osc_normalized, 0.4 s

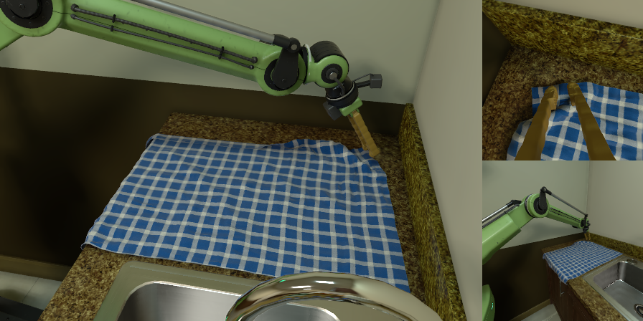R 1059 448 968, 47 23 -85, 54 -84 7, 17. Camera 1025 -463 1555, -24 77 -59, 95 30 0

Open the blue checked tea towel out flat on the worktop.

[0.007, 0.232, -0.077, 0.119, -0.041, -0.165, 0.74]
